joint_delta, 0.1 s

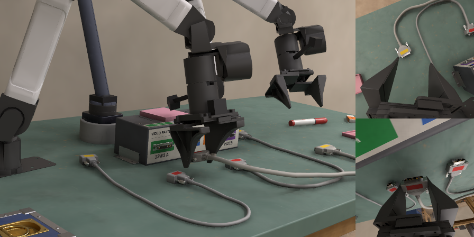R joints 48 18 104 48 101 63, 298 -28 829, 26 -1 -97, 27 96 6, 53. L joints -35 -19 136 49 58 106, 329 336 910, 48 -31 -82, -65 -75 -10, 75. Camera 937 -888 1141, -61 76 -21, 77 64 7

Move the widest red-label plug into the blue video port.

R511527454525494501490
